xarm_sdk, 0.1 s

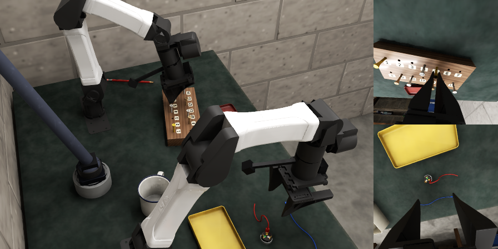R 398 -296 917, -6 -1 -100, 9 100 -2, 75. L 295 207 861, 25 -6 -97, 24 97 0, 10. Camera -10 -807 1742, 24 69 -68, 94 -34 0
right.set_servo_cartesian([398.3, -296.0, 916.8, -179.1, -3.2, 174.6])
right.set_gripper_position(850)
left.set_servo_cartesian([295.0, 206.9, 861.4, -179.8, 14.9, 166.4])
left.set_gripper_position(110)

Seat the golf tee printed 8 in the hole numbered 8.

right.set_servo_cartesian([398.3, -295.9, 916.8, -179.1, -3.2, 174.6])
left.set_servo_cartesian([294.9, 206.8, 869.8, -179.9, 14.6, 166.4])
left.set_gripper_position(65)
